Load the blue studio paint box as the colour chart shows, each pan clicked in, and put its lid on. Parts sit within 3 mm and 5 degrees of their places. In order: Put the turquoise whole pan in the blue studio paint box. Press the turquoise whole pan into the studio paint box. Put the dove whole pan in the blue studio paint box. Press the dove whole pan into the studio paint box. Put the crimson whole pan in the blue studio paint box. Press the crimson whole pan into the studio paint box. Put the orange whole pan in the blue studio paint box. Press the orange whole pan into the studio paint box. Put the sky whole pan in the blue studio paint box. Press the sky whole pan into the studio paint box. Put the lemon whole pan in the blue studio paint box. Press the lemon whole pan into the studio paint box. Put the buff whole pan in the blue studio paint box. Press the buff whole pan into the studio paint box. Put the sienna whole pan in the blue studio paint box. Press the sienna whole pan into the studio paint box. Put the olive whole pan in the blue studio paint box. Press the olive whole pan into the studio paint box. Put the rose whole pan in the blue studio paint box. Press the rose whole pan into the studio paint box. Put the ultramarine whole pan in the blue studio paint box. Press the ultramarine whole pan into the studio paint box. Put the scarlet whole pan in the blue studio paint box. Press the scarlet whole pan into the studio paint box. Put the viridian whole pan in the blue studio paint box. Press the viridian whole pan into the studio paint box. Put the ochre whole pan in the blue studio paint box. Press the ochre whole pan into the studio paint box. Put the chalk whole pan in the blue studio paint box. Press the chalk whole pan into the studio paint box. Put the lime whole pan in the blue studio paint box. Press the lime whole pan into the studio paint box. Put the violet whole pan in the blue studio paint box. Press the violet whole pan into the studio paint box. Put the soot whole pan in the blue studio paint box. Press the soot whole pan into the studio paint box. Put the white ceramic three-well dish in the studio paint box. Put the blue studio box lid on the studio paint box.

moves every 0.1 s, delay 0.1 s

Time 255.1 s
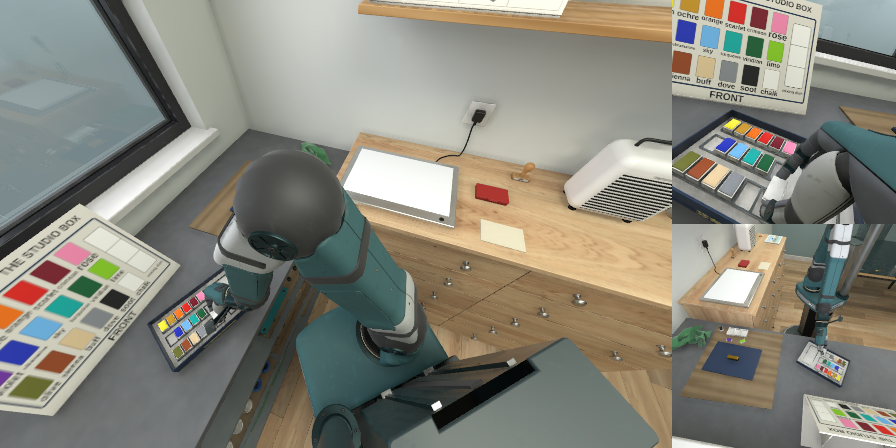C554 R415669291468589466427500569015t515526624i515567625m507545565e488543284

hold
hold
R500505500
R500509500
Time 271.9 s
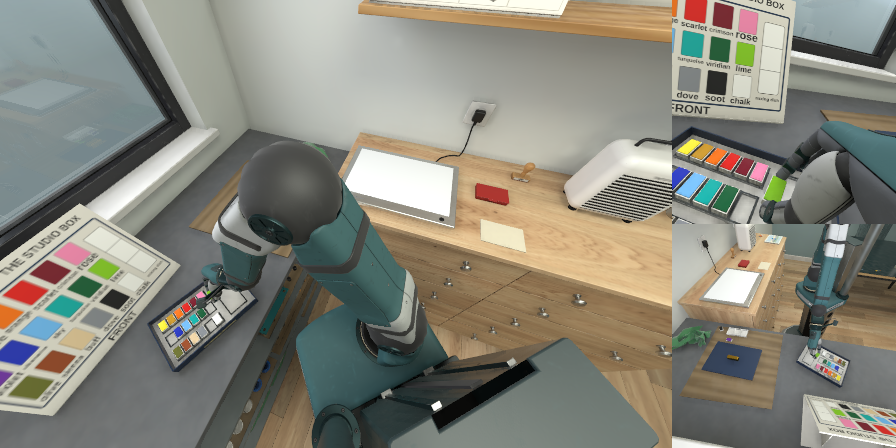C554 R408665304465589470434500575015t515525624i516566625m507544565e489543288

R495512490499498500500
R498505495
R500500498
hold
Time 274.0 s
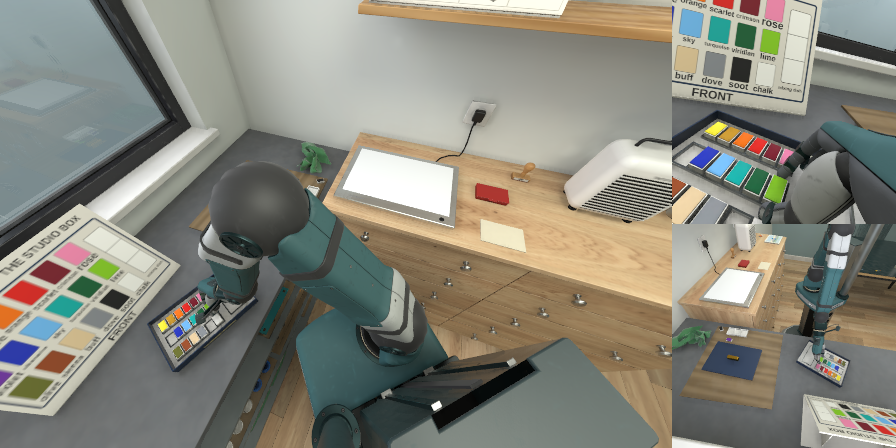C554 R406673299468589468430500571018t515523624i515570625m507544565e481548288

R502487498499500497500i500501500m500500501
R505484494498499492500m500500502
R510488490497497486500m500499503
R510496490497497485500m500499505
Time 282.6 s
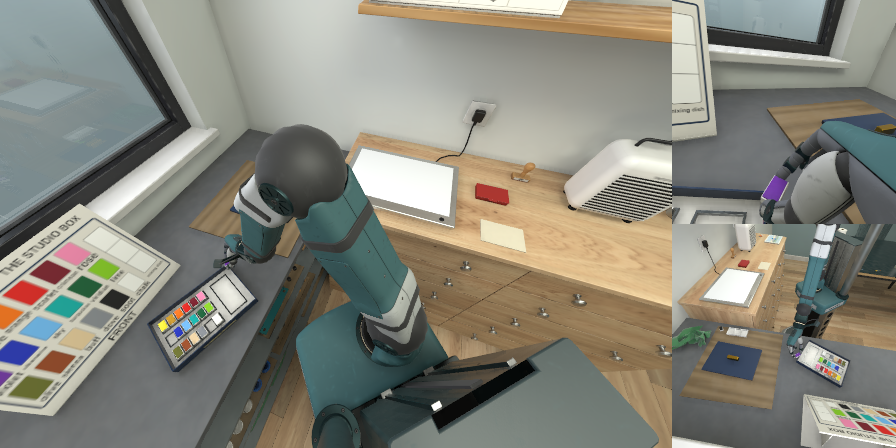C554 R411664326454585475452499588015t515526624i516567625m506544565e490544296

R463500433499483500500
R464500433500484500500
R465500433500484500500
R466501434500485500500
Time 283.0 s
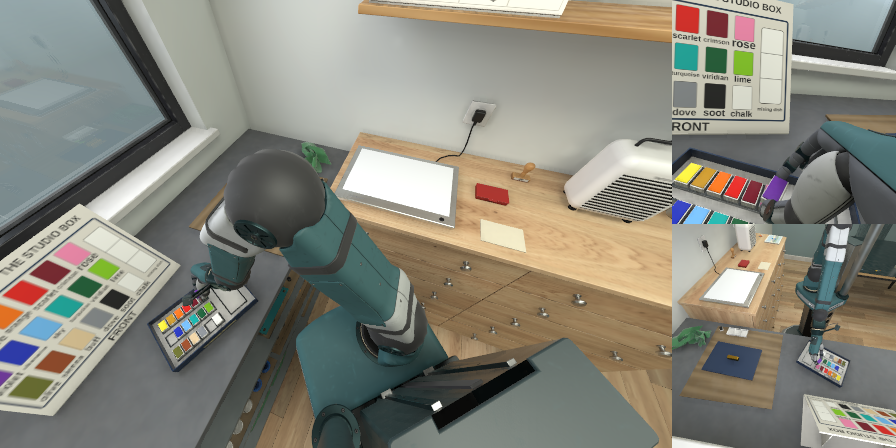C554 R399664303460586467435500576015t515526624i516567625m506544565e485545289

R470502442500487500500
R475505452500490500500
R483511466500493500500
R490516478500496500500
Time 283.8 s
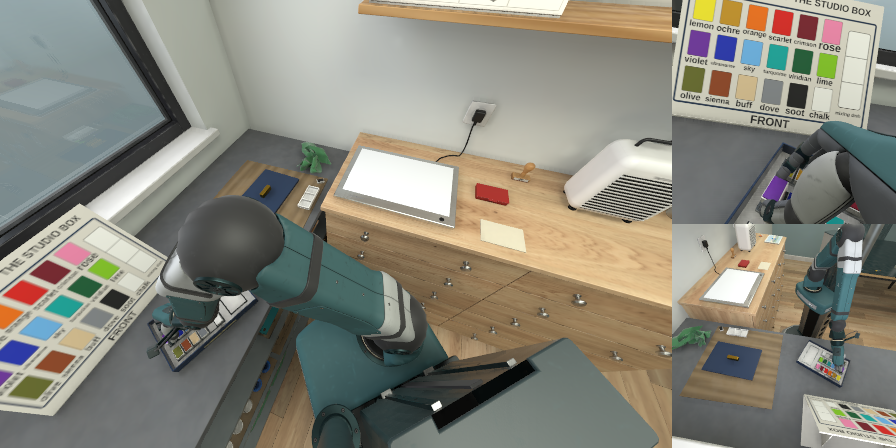C554 R386669278468586460422500562015t515526624i516567625m506544565e474552280

hold
R500504500
R500509500499501501500
R500510500
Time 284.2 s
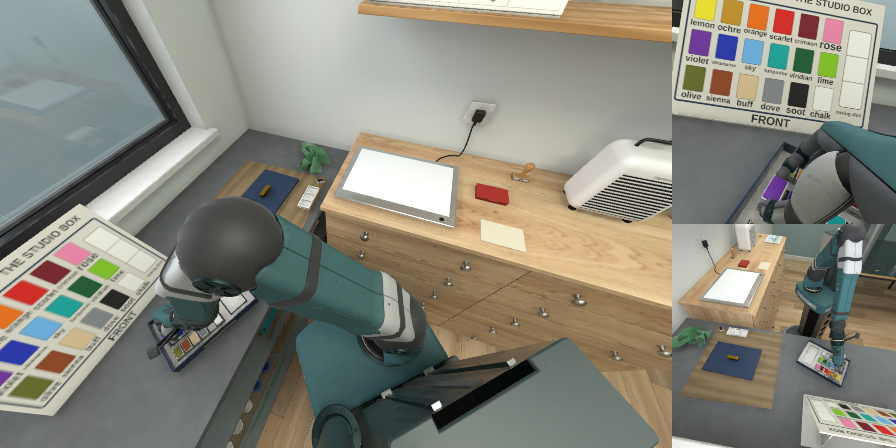C554 R386670278468586460422500562015t515526624i516567625m506544565e474552280

R500507500
R500503500
R500501500
hold
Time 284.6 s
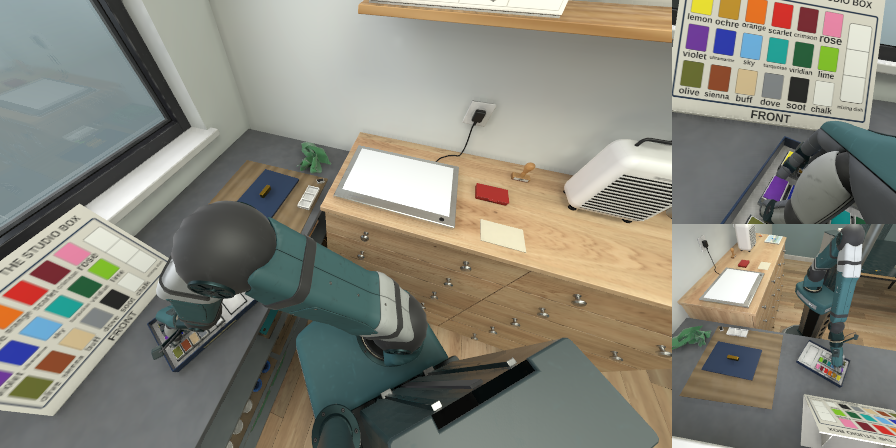C554 R386673278467585459422500563015t515526624i516567625m506544565e472554280

hold
Rt500503500i500497500
Rt499500500i500499500
Rt500498500i500502500
hold
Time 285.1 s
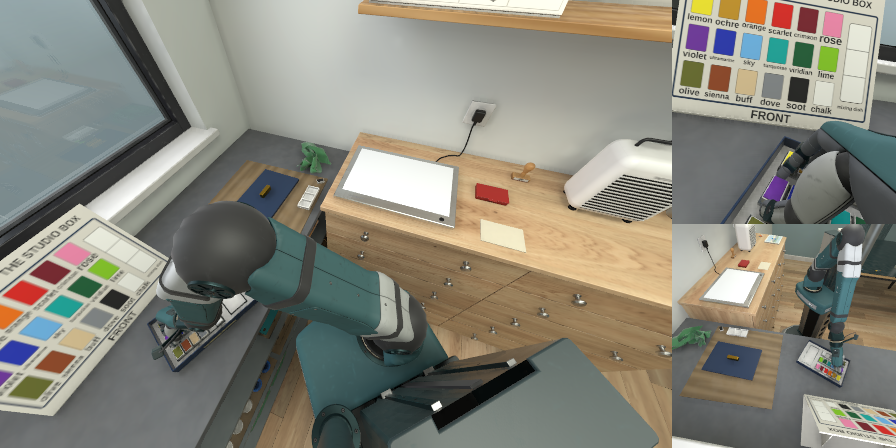C554 R386673278467585459422500563016t515526624i515568625m506544565e472554280

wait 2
Rm500500502
R500499500t500499500i500501500m500499505
R501494500500499499500m500500506
R503486498500499497500m500500506
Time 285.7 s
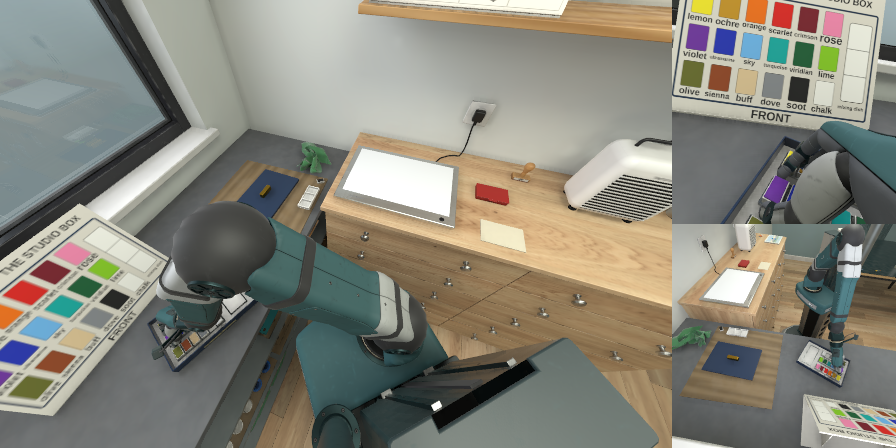C554 R386673278467585459422500563018t515524624i516570625m506544568e472553280

R506484495500499491500t500499500m500500505
R510489491500497484500
R510497491500497484500
R506502495
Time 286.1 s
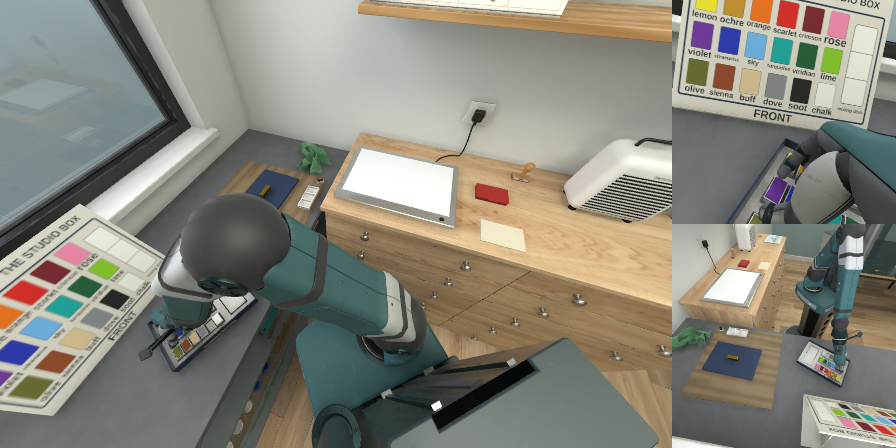C554 R389668275482589459421512561019t515523624i516571625m507544574e477549279

R502506499
R500508501
R499509501
R499511500i499502501
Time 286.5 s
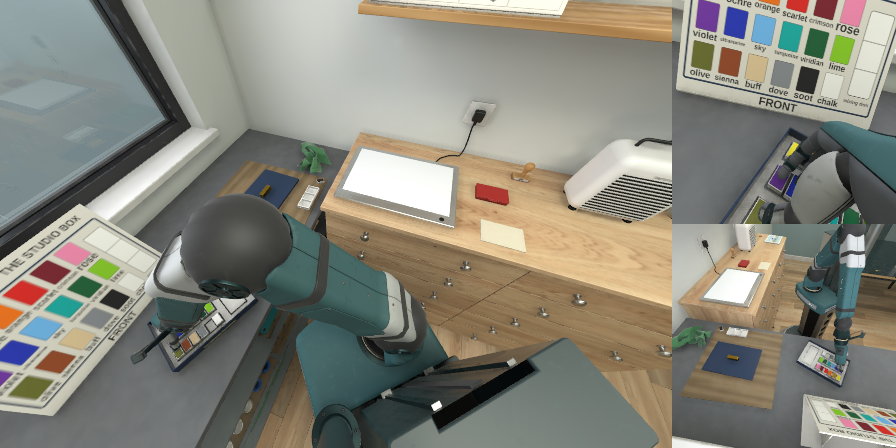C554 R390669275485590459422515560018t515523624i516569625m507544574e476550279

R500511499
R501510498i498506502
Ri498508502
Ri497510502
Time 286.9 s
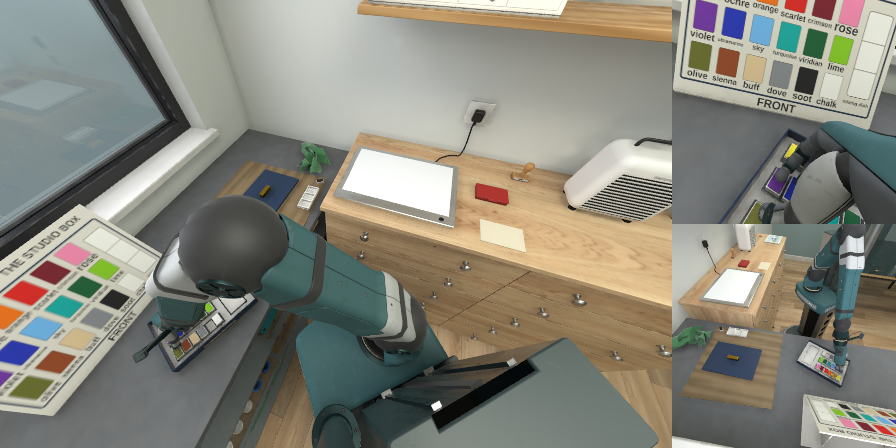C554 R389670276484590459421513560016t515523624i516565624m507544574e475550279

Ri497511502
R503503499i497512502
R505490501500501497500i497513502
R510482513500502497500t501501500i499503501
R519481530502503498500t501506499i501491498m500500498
R528488545503505498500i502487498m500500497
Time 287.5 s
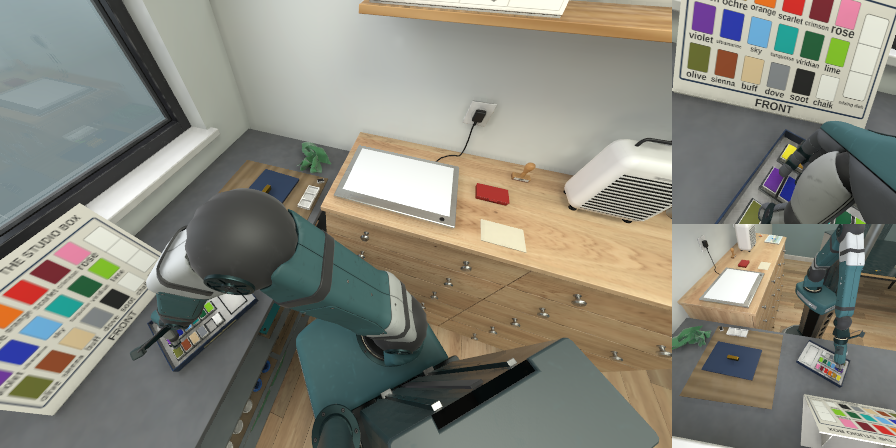C554 R392666278486590459422515561021t515523624i514575626m507544574e480548280

R533494554504506497500t500502501i501496500m500500501
R536498559504507497500t500500501i500499500m500500502
R537499561504508497500t499499501i499503501
R537500562504509497500
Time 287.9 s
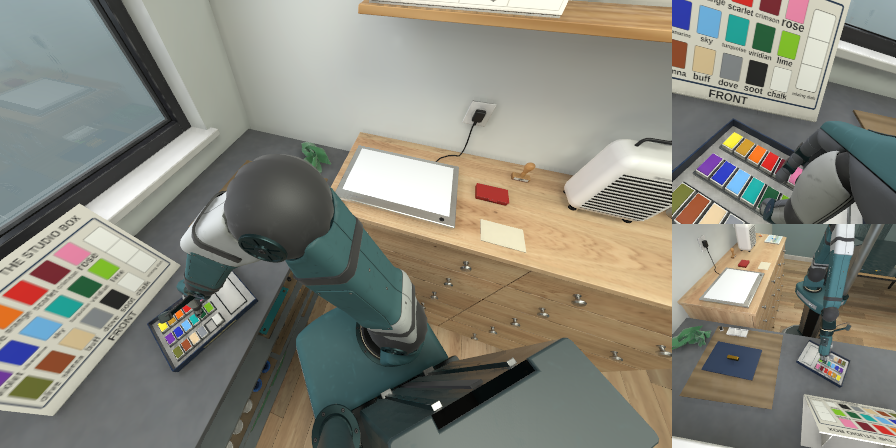C554 R404663298485593465428514568013t516527624i516566625m507543573e488543286

R537500563504509497500
R538500564504509497500
R539500563504510497500
R538500563504510497500
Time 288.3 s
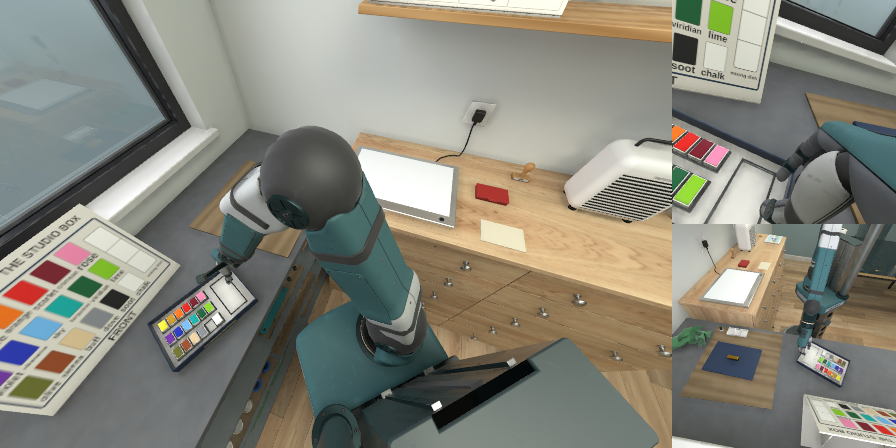C554 R420663325485595473439513579014t515527624i515567626m507544574e496540294

R538500564504510496500
R539500565504510496500
R539499565504510496500
R540499564504509497500
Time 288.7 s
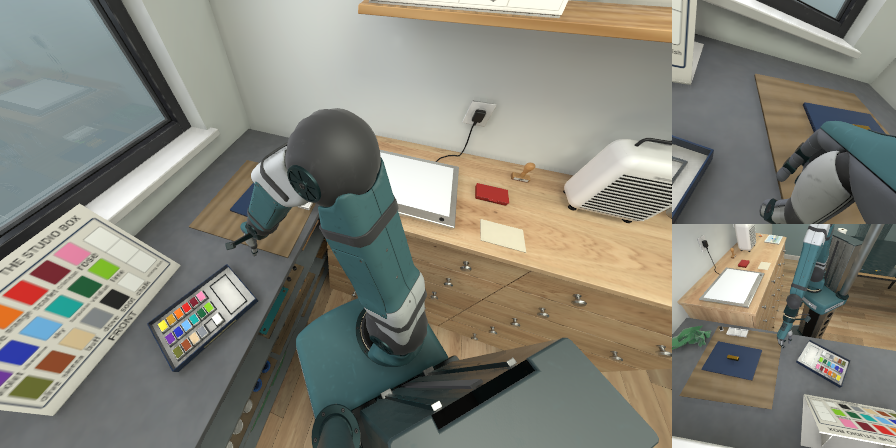C554 R435663349486597479452512587014t515527624i515567626m507544574e501541302

R540500564503509496500
R540501564503509496500
R540500564503508496500
R540500564503507497500
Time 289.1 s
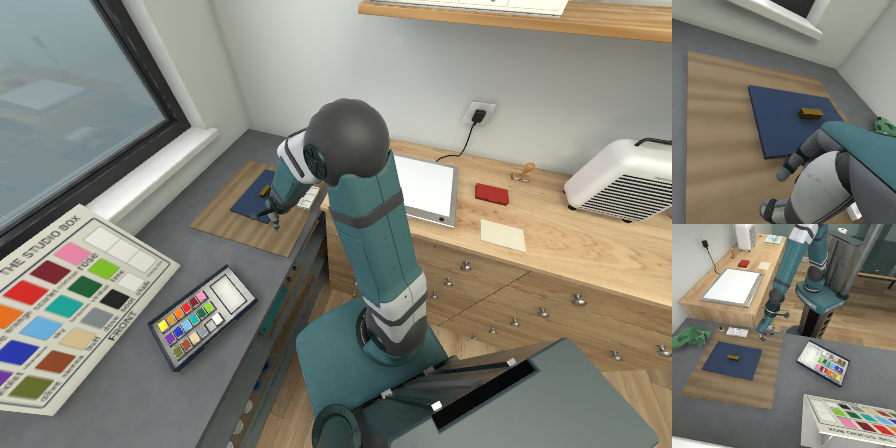C554 R450663374488598484463511592014t515527624i515567626m507544574e505543311

R540500564503507497500
R540500563503506496500
R540500563503505496500
R539500563503505496500
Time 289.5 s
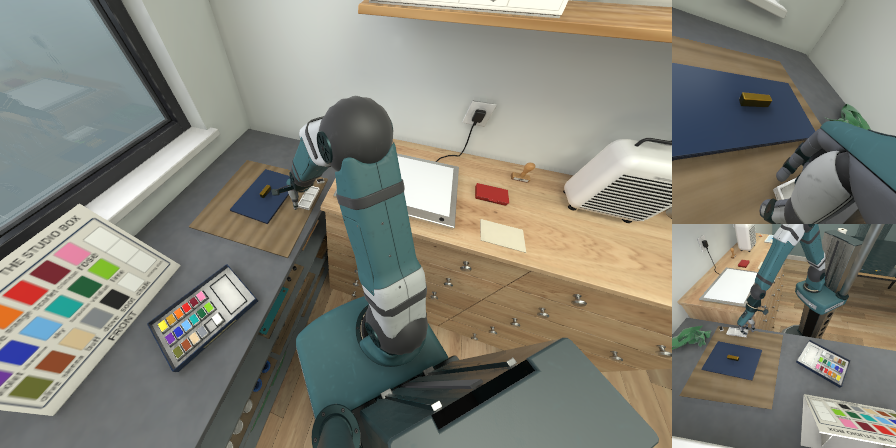C554 R463663395492599487472510595014t515527624i515567626m507544574e507547319

R539500562503504496500
R537501559503503496500
R534502553503503497500
R527504543502502498500
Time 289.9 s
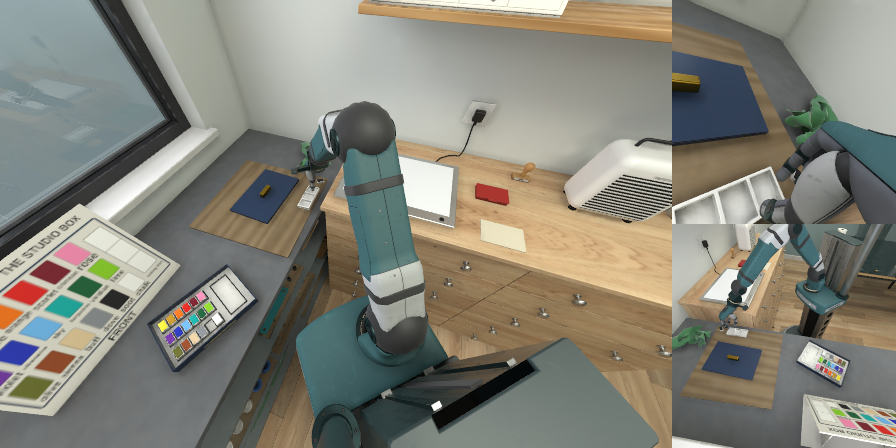C554 R478663419496599490477509597014t515527624i515567626m507544574e511554331

R520508531502501498500
R513509518
R506506508
hold
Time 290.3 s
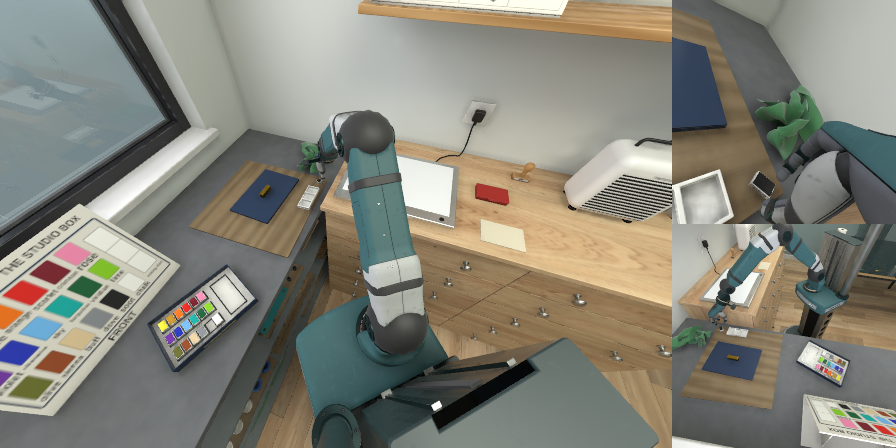C554 R486666433499600492480508598014t515527624i515567626m507544574e513561339

hold
R496506504500499500500
R491513507500497499500
R491517505
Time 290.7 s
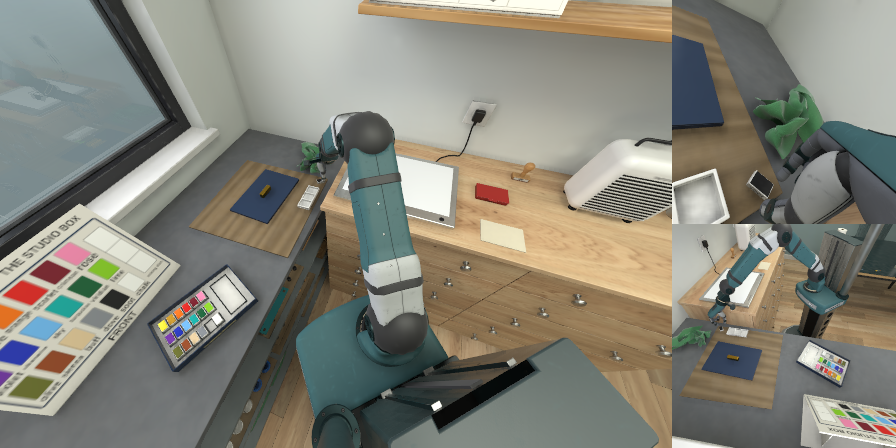C554 R485668434499600493479507597014t515527624i515567626m507544574e512564341

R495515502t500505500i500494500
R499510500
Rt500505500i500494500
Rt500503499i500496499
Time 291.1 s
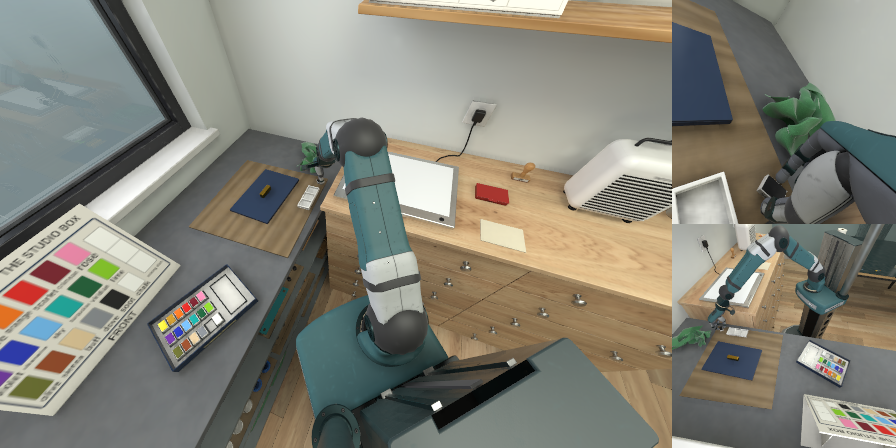C554 R484673435500600493477507597008t515530624i515563626m507544574e512567343

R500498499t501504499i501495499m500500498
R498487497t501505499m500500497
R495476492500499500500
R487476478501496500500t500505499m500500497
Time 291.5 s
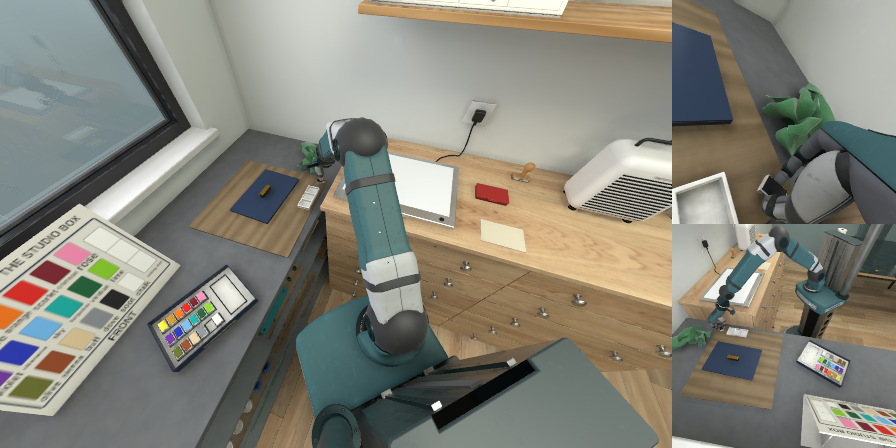C554 R483671434500600493477507597006t515531624i516561626m507544573e512566342

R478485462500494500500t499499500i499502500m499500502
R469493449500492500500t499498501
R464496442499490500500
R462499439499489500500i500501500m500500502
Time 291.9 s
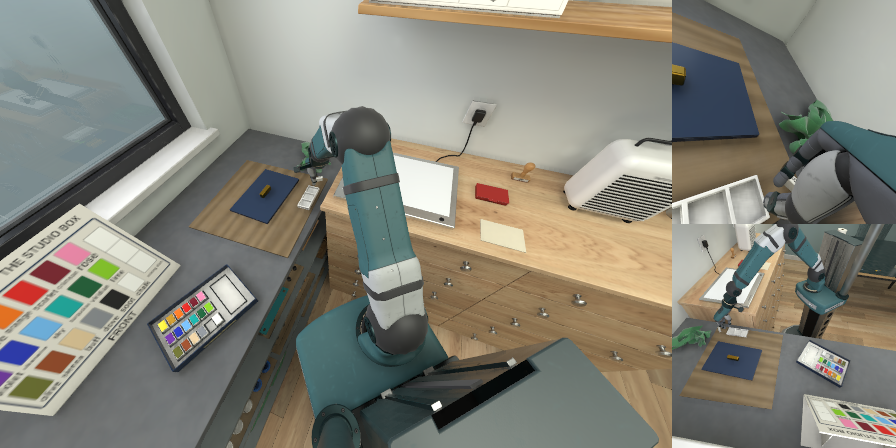C554 R475664421501600494470506595003t515534624i516560625m506544573e510556332

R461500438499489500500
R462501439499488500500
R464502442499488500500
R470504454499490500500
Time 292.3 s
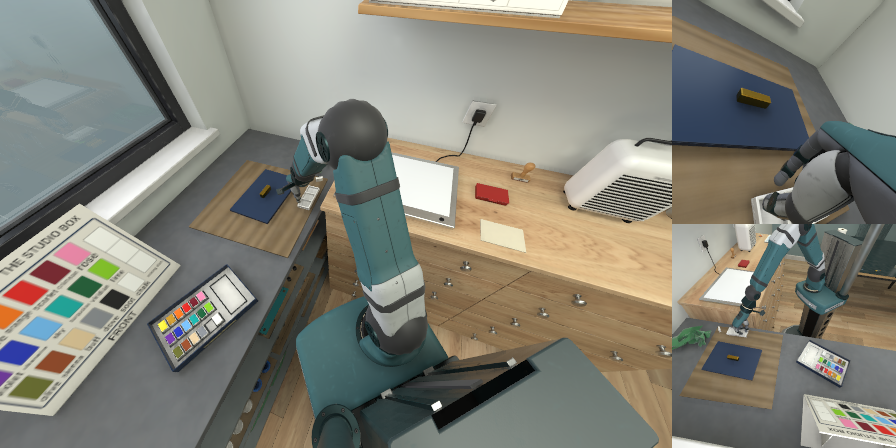C554 R461664397502600494455506589004t515533625i516560625m506544574e505548321

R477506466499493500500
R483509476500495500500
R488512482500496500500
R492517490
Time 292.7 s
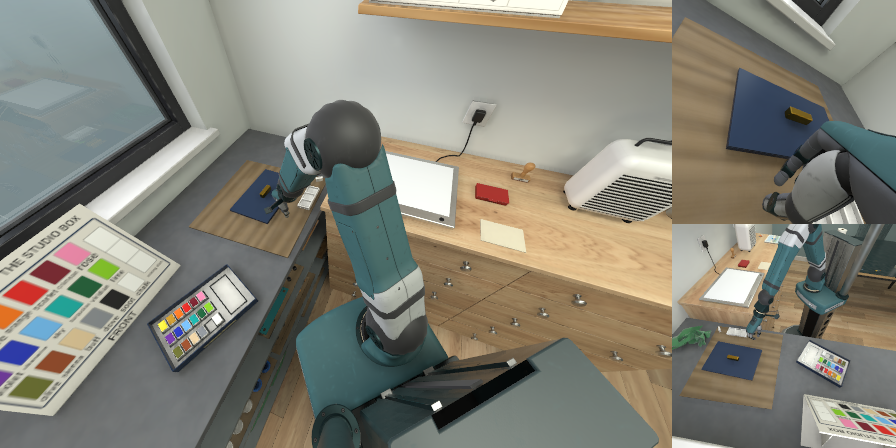C554 R452666382503600494445507583004t515533625i516560625m506544574e502546315

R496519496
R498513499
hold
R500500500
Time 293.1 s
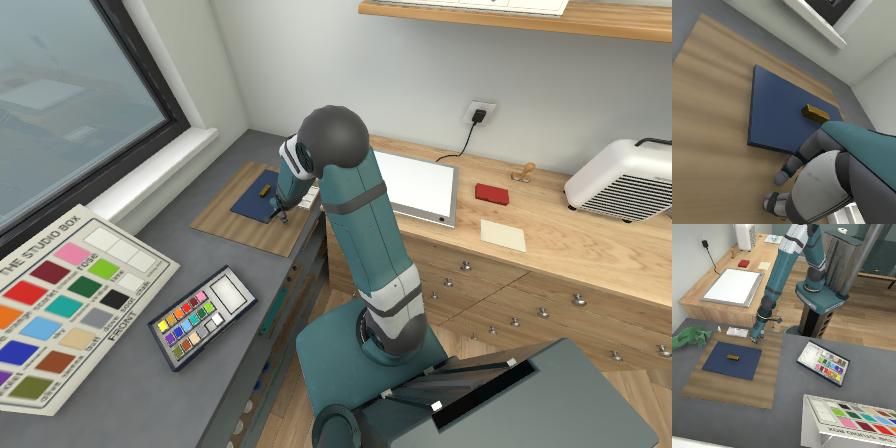C554 R450673379503600493443507582004t515533625i516560625m506544574e499549317

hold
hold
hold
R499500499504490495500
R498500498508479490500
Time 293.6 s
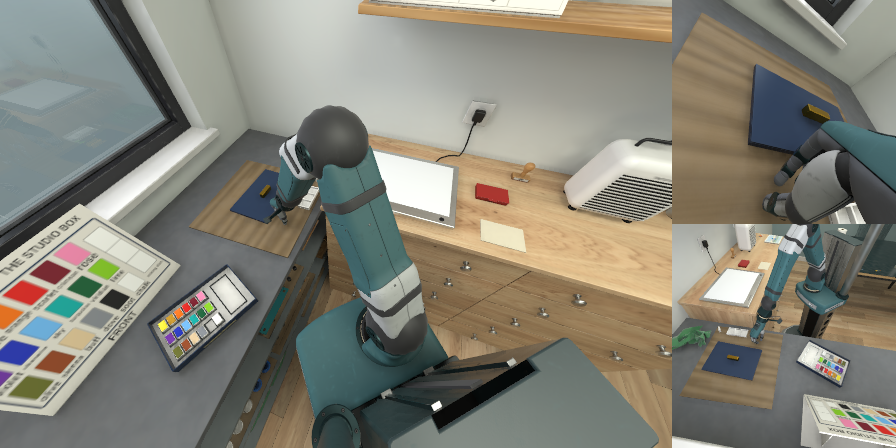C554 R450673380503600494443507582004t515533625i516560625m506544574e499549318

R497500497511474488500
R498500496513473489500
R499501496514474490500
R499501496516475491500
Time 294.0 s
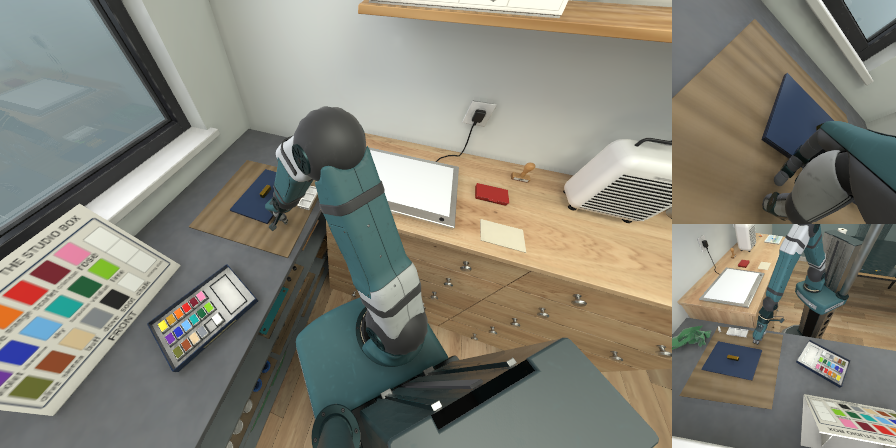C554 R450673379518597514418507557004t515533625i516560625m506544574e498548316

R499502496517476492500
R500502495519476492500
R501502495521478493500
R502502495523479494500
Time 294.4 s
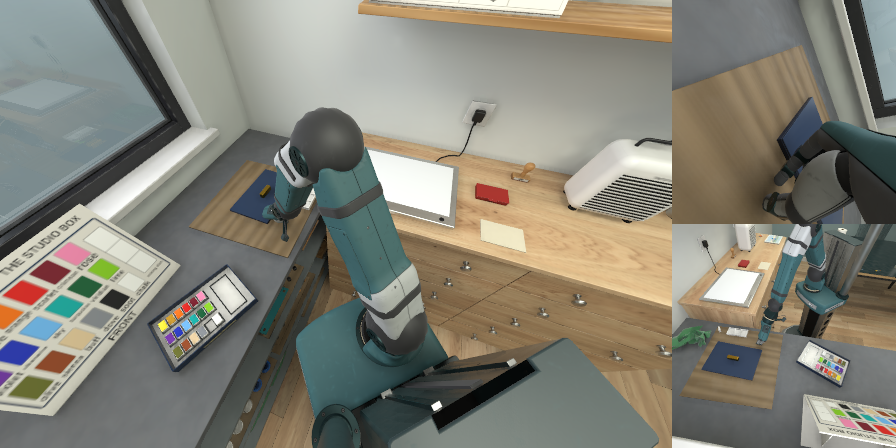C554 R449673379520589540405506531004t515533625i516560625m506544574e497548315

R502503495524481496500
R501504496524484497500t500494500i499506500
R501503498516490499500i499507500
Rt500494500
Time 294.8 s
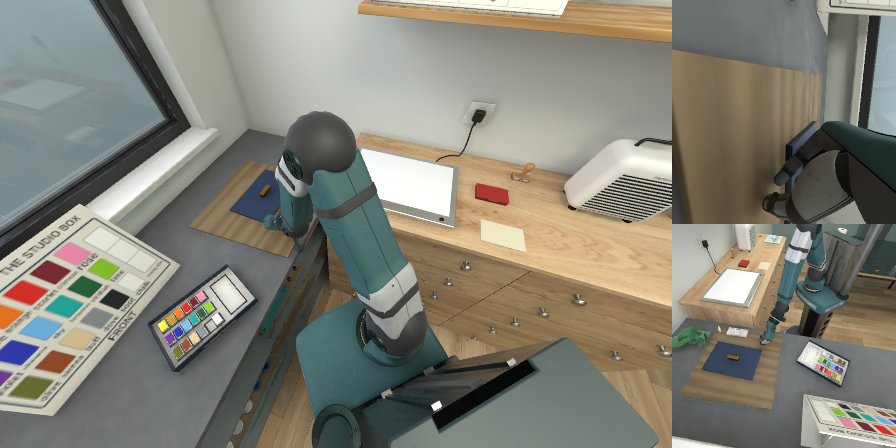C554 R450674378509567574400507505008t515530625i515563625m506544575e494551317

hold
R501500500500500500500
R500500500
R500499500498501500500t500495500i500505500
R499493502489506501500t500492500i500508500
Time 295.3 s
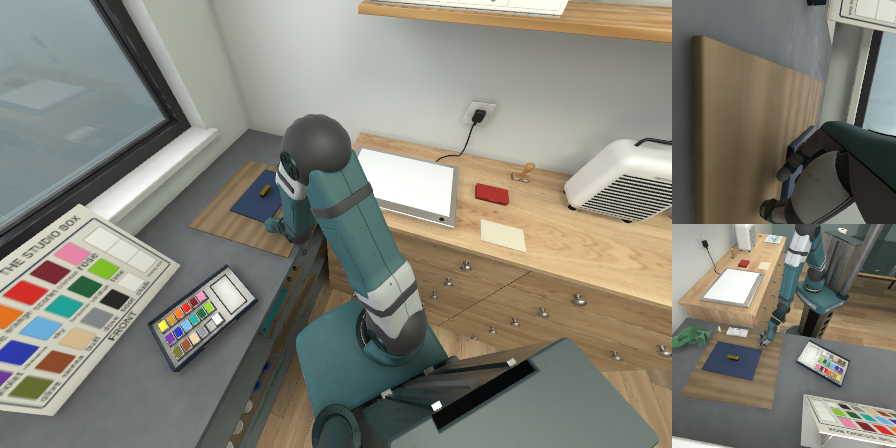C554 R450674378508565575400507504014t515526625i515567625m506544575e494551317

R499488504480513502500
R499487504476518504500
R500491503476520505500
R500493503477522507500
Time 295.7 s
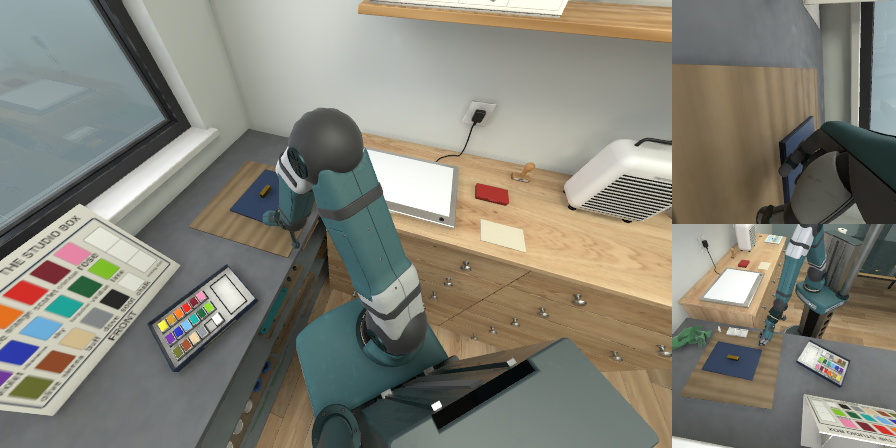C554 R450671379515580557402506518025t515519625i515575625m506544575e497547314

R500494503480524508500
R501495503482525509500
R502497503484525510500
R503497502486526511500
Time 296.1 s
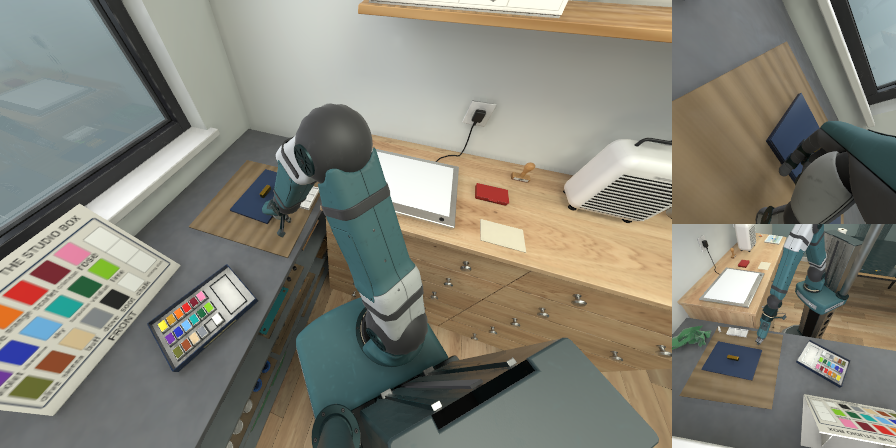C554 R450669378518596522414505551026t515519625i515575625m506544575e500546313

R503497502487526512500
R504497502489527513500
R504498501490527514500
R505499500491526515500
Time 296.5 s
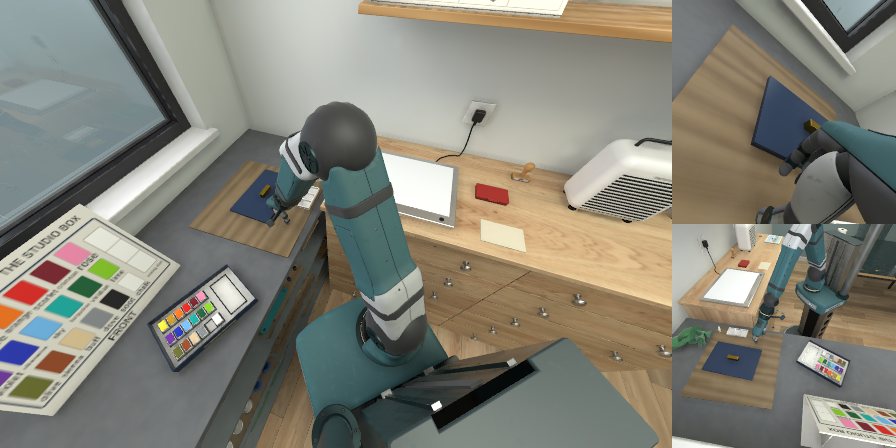C554 R451668378504600500438503578026t515519625i515575625m506544575e502545314

R505499500492526516500
R506499500494526517500
R506499499495525519500
R506500498496524520500
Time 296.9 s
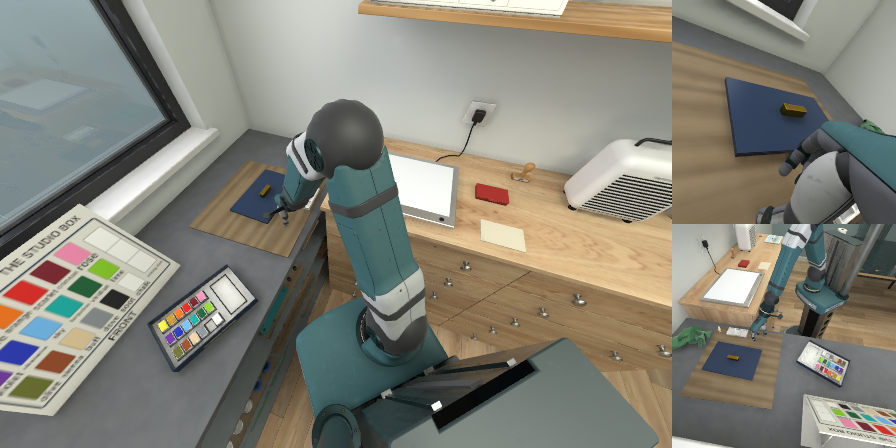C554 R452668378483598492466502594026t515519625i515575625m506544575e503545313

R506500497497523521500
R506501497499522523500
R506501497501519523500
R504501498501512515500
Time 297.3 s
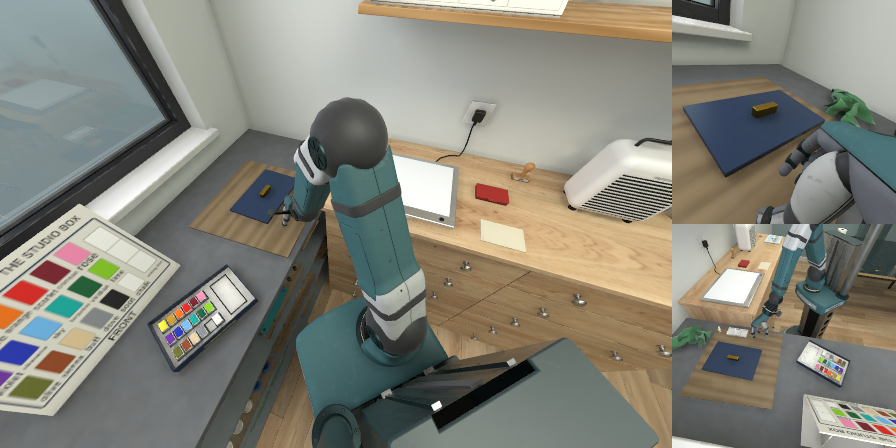C554 R453667377449586501501500600026t515519625i515575625m506544575e504545315

hold
hold
R500500500500500500500
R501500500500499498500t500505500i500496500
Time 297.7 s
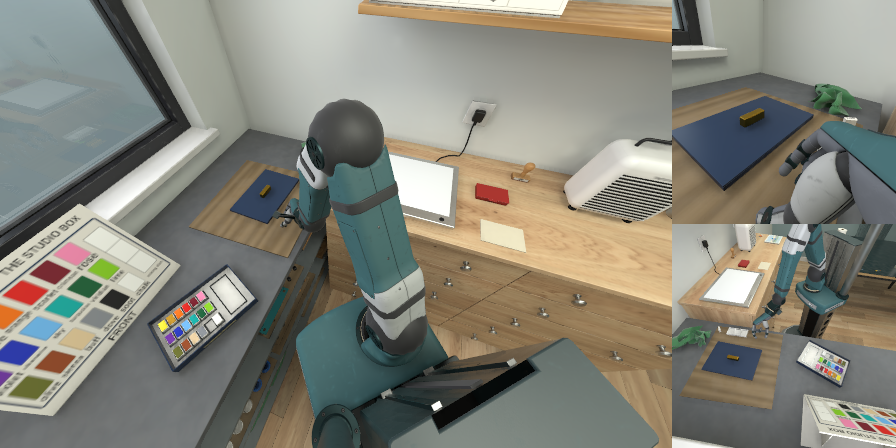C554 R453667377442581505509500600026t515519625i515575625m506544575e503546315

R502499499500493490500
R503498497499486482500i500496500
R505497496500481478500t500504499m500500499
R506498495501479478500t501507498i501494499m500500497
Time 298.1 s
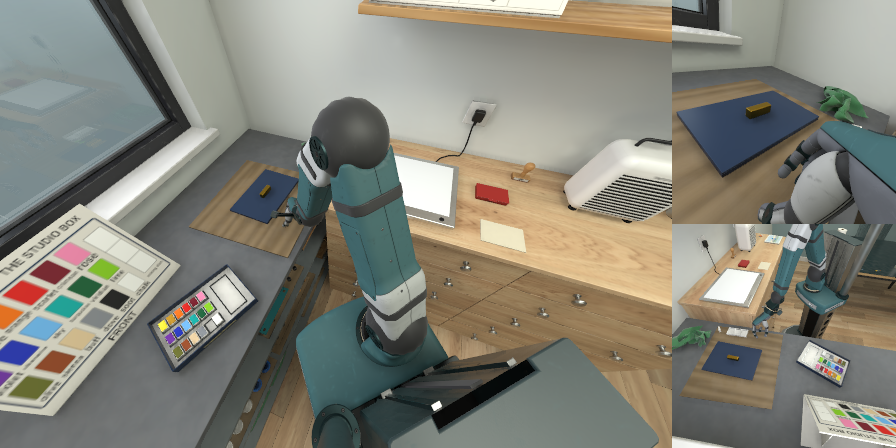C554 R455667375456590498496500600019t515523625i515571625m506544574e505544313

R506498494502478479500t500502500i500499500m500500499
R507498493503477480500t500504499i500495499m500500499
R507498492505476482500t500496501i499501501m500500502
R507499492506476483500
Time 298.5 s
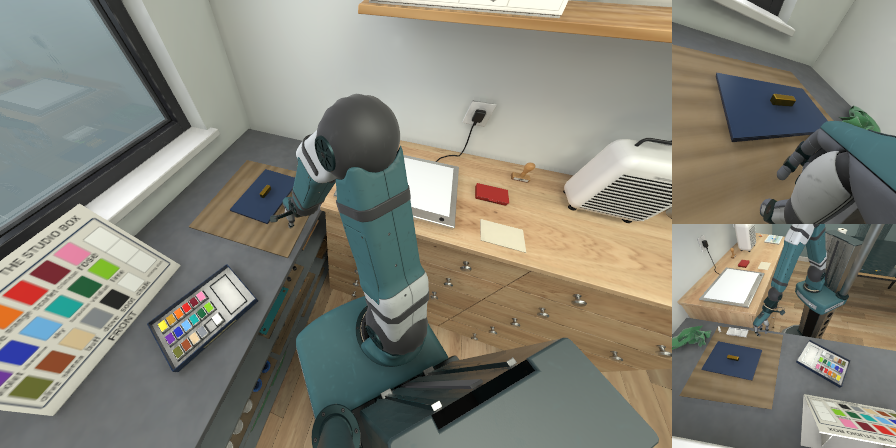C554 R459667373485599492465502594013t515527624i515568625m506543573e507542310

R508500491507475484500
R508500491508475485500
R508500490510475486500
R508500490511475487500
